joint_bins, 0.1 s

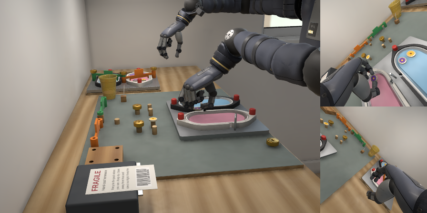R joints 87 81 -86 110 79 -55 18, 519 -371 146, 0 0 -100, 97 26 0, 34, tips 15 22 124, 24 71 126, 6 71 125, -10 40 66, -22 39 60. L joints 69 33 -83 117 36 -86 77, 504 63 56, 0 1 -100, -100 9 0, 9, tips 17 -29 107, 18 -63 108, 6 -44 67, -10 -42 59, -21 -40 54. Torso joints 636. Base. Camera 682 869 360, -8 -94 -33, -99 10 -3

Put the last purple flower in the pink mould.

128 128 128 128 128 128 128 89 128 128 128 128 128 128 128 128 128 128 128 128 128 128 128 125 128 126 126 124 131 128 14 128 128 128 128 128 128 128 128 128 128 128 128 128 128 128 128 128 128 128
